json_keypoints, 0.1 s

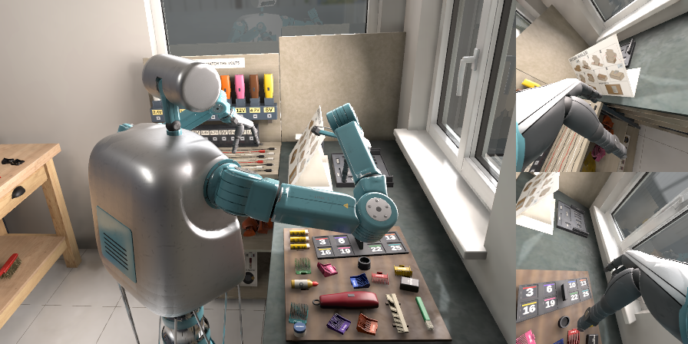R 497 -264 318, 0 0 -100, 100 0 0, 71, tips 15 -12 123, 15 105 124, 6 43 77. L 514 240 267, 0 0 -100, -100 0 0, 96, tips 15 12 123, 21 -106 124, 4 -106 125. Base. Camera -486 -880 878, 62 65 -44, 71 -70 -5
{"right": {"points": [496.8, -264.2, 437.7, 451.1, -264.3, 317.7, 542.4, -264.2, 317.7], "thumb": [15.1, -12.3, 123.0], "index": [15.2, 105.4, 123.7], "middle": [5.9, 42.7, 77.0]}, "left": {"points": [514.4, 239.6, 386.8, 456.3, 239.5, 266.9, 572.3, 239.6, 266.8], "thumb": [15.2, 12.0, 123.1], "index": [21.2, -105.7, 124.2], "middle": [4.1, -106.2, 125.3]}, "base": [0.0, 0.0, 0.000]}

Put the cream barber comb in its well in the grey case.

{"right": {"points": [496.8, -264.2, 437.7, 451.1, -264.3, 317.7, 542.5, -264.2, 317.7], "thumb": [15.0, -12.0, 123.1], "index": [15.0, 105.7, 124.2], "middle": [6.1, 43.5, 75.0]}, "base": [-0.1, -0.1, 0.000]}
